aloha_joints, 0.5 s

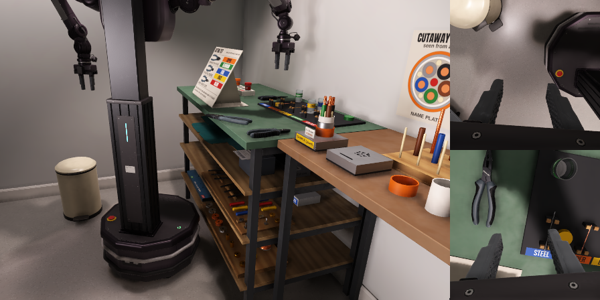R joints 25 108 -48 88 -69 17 122, 301 -631 1032, 0 0 -100, -66 -75 0, 52. L joints -11 116 -57 137 -20 -18 105, 162 385 902, 0 0 -100, -11 -99 0, 50. Torso joints 830. Base. Camera -1350 -654 1187, 92 17 -35, 19 -98 2
[-0.199, 2.031, -0.990, 2.383, -0.343, -0.321, 1.829, 0.45, 0.442, 1.882, -0.839, 1.533, -1.202, 0.297, 2.124, 0.48, 0.830, 0.000, 0.000, 0.000]

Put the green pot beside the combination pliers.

[-0.174, 1.482, -0.584, 2.345, -1.038, -0.575, 1.769, 0.45, 0.397, 1.691, -0.753, 1.246, -1.266, 0.216, 2.287, 0.48, 0.830, 0.000, 0.000, 0.000]
